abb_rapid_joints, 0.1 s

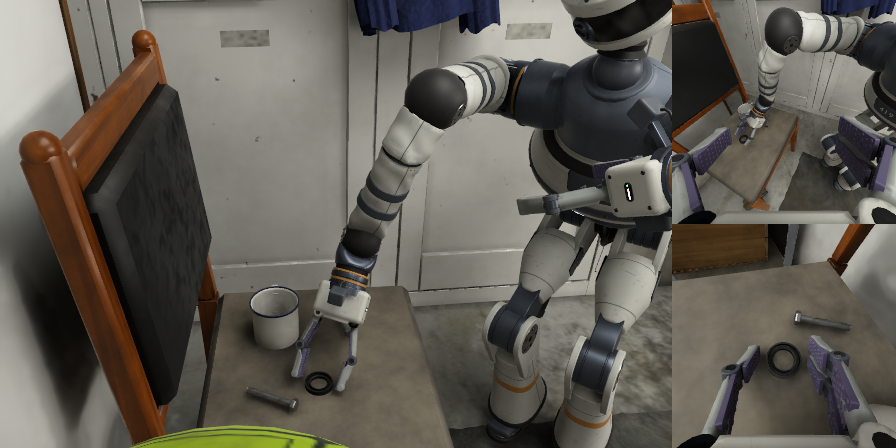R joints 141 -10 -19 103 150 -46 19, 558 -233 499, 65 15 -74, 36 -92 13, 61. L joints 129 41 106 84 146 80 -63, 441 48 872, -30 -82 -48, -94 35 -2, 120. Torso joints 241. Camera 1087 231 1187, -67 -55 -50, -63 78 0
T_ROB_R: MoveAbsJ [140.6,-10.2,-18.7,103.1,150.4,-45.8,18.7], vmax, fine, tool0;
T_ROB_R: g_MoveTo 60.6;
T_ROB_L: MoveAbsJ [129.5,41.1,105.8,83.5,146.4,80.3,-62.9], vmax, fine, tool0;
T_ROB_L: g_MoveTo 120.0;
Set_torso [240.7];

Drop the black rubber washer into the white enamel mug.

T_ROB_R: g_MoveTo 22.1;
